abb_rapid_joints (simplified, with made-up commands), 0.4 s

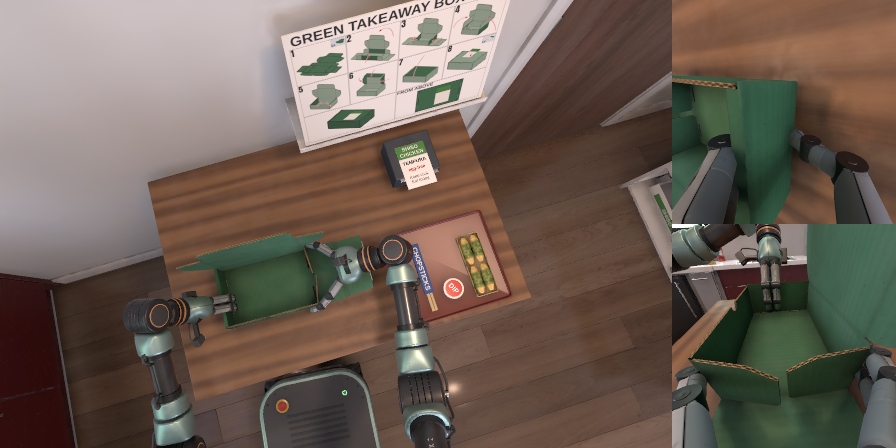R joints 23 9 66 77 -94 -3, 534 -90 44, -2 93 -36, 100 3 0, 126, tips 0 -83 140, 12 81 141, -12 80 142. L joints 17 -1 94 30 -106 -78, 504 118 20, 2 -49 -87, -4 87 -49, 5, tips 0 13 143, 12 -10 146, -12 -10 145. Torso joints 753. Base. Camera 418 -143 1147, 21 -4 -98, -20 -98 0
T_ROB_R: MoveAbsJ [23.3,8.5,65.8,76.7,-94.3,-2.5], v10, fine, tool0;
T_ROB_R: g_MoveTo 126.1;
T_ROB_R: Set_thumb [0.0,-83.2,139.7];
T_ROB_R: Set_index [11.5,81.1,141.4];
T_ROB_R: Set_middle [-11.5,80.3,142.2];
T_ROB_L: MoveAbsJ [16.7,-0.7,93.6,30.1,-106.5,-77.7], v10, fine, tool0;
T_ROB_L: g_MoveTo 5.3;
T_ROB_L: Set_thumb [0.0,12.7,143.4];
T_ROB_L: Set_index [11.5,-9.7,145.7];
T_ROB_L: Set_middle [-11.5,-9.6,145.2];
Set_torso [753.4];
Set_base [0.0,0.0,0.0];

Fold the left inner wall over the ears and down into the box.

T_ROB_R: MoveAbsJ [23.1,8.4,65.8,76.6,-94.1,-2.6], v10, fine, tool0;
T_ROB_R: Set_thumb [0.0,-61.0,148.3];
T_ROB_R: Set_index [11.5,67.3,147.0];
T_ROB_R: Set_middle [-11.5,58.9,149.1];
T_ROB_L: MoveAbsJ [16.9,-0.2,94.3,32.2,-106.7,-77.0], v30, fine, tool0;
T_ROB_L: g_MoveTo 13.4;
T_ROB_L: Set_thumb [0.0,17.2,144.0];
T_ROB_L: Set_index [11.5,-14.8,146.0];
T_ROB_L: Set_middle [-11.5,-14.6,145.5];
